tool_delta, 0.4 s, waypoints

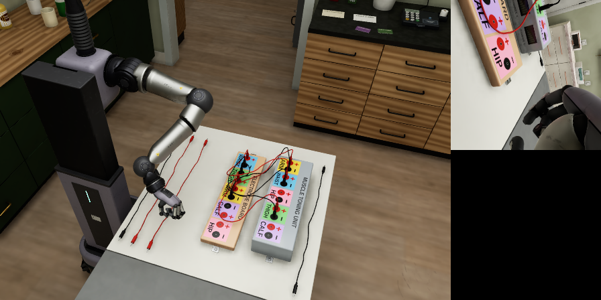R -175 1081 783, -8 91 -42, 96 -4 -28, 10, tips 15 23 91, 15 55 91, 6 36 62, -8 34 55. Base. Camera 1185, 0 69 72, 100 -1 0

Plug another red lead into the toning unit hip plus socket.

R474434566502472493501t500500500i501501500m500500500r500500500 B500500500
